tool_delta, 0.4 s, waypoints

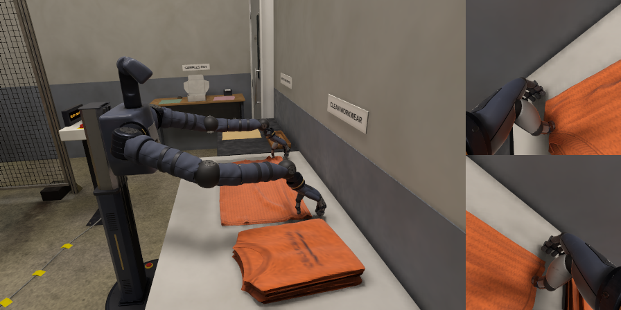R 273 650 1022, -4 100 0, 100 4 6, 60, tips 15 9 124, 21 84 125, 4 85 125, -13 85 122, -27 87 109. L 251 650 1640, -4 100 0, -100 -4 -6, 61, tips 14 -9 124, 21 -85 125, 4 -84 125, -13 -85 122, -28 -87 110. Base. Camera 1499, -2 36 93, 100 5 0

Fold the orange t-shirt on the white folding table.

R500502487500500500501t500499500i500500500m500500500r500500500l500500500 L501498486500500500501t500500500i500501500m500500500r500500500l500500500
